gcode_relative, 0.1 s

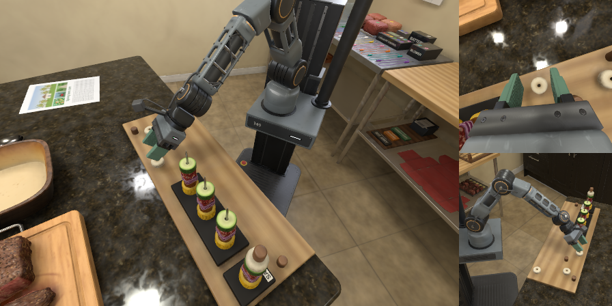R 608 -223 86, 55 -45 -70, -63 -78 0, 50. Base. Camera 908 151 552, -62 -27 -74, -45 89 5

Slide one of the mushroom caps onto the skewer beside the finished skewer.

G4 P0
